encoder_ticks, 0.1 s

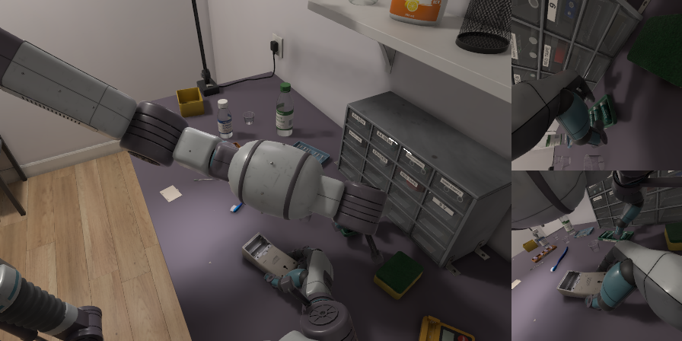R joints 27 29 -28 84 90 -58 -10, 591 -73 17, -39 68 -62, 87 50 0, 37, tips 23 18 153, 23 96 155, 9 56 78. L joints 58 -3 -55 52 -14 -90 48, 804 -3 34, -13 53 -84, -97 -25 -1, 30, tips 24 -23 135, 24 -93 137, 9 -54 93. Torso joints 547. Camera 412 -498 703, 21 73 -65, 95 -31 -3
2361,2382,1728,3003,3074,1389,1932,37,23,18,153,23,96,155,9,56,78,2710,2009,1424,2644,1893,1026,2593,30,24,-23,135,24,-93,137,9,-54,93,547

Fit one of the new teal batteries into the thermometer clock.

2361,2381,1727,3001,3072,1390,1932,22,24,53,146,27,62,146,9,56,78,2719,2010,1399,2626,1916,1037,2611,31,24,-23,135,24,-93,136,9,-54,92,547
